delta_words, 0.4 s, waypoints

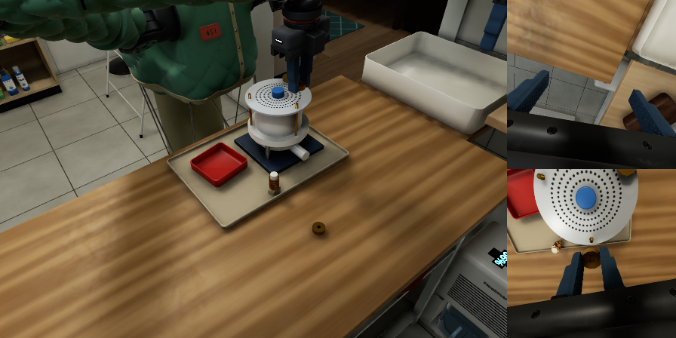R 72 391 659, 0 100 0, 74 0 67, 23. L 409 281 614, 0 100 0, 75 0 67, 110. Camera 604, -3 69 73, 100 5 0

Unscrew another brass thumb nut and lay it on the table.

R right 27 up 15 near 37 cw 51 close 10 L down 1 near 1 tipaway 0
